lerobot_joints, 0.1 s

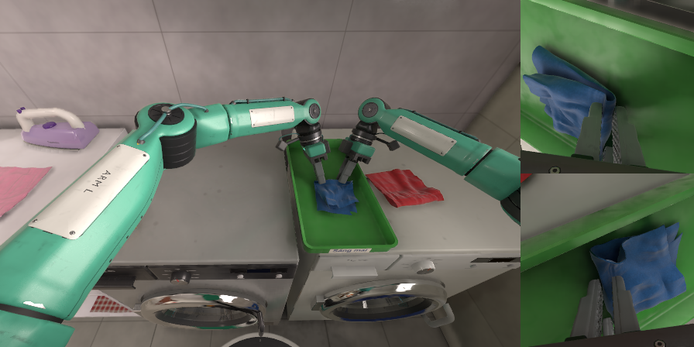R joints 76 45 -77 82 109 -99 -48, 593 -258 32, -40 32 -86, -91 0 42, 11. L joints 91 -8 -105 51 133 -78 -35, 591 -191 32, -42 -31 -85, 90 0 -44, 12. Torso joints 567. Base. Head 0 45. Camera 138 -2 511, 70 0 -71, 0 -100 0
{"right_j1.pos": 75.9, "right_j2.pos": 45.2, "right_j3.pos": -77.0, "right_j4.pos": 81.8, "right_j5.pos": 109.2, "right_j6.pos": -99.2, "right_j7.pos": -47.8, "right_grip.pos": 10, "left_j1.pos": 91.3, "left_j2.pos": -8.2, "left_j3.pos": -105.4, "left_j4.pos": 50.9, "left_j5.pos": 133.0, "left_j6.pos": -77.7, "left_j7.pos": -34.7, "left_grip.pos": 11, "t1.pos": 567.5, "forward.pos": 0.0, "left.pos": 0.0, "turn_left.pos": 0.0, "pan.pos": 0.0, "tilt.pos": 44.9}

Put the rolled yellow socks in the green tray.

{"right_j1.pos": 75.9, "right_j2.pos": 45.4, "right_j3.pos": -76.9, "right_j4.pos": 82.3, "right_j5.pos": 108.8, "right_j6.pos": -98.7, "right_j7.pos": -47.8, "right_grip.pos": 10, "left_j1.pos": 91.6, "left_j2.pos": -8.0, "left_j3.pos": -105.5, "left_j4.pos": 51.6, "left_j5.pos": 132.6, "left_j6.pos": -77.1, "left_j7.pos": -34.4, "left_grip.pos": 11, "t1.pos": 567.6, "forward.pos": 0.0, "left.pos": 0.0, "turn_left.pos": 0.0, "pan.pos": 0.0, "tilt.pos": 44.9}
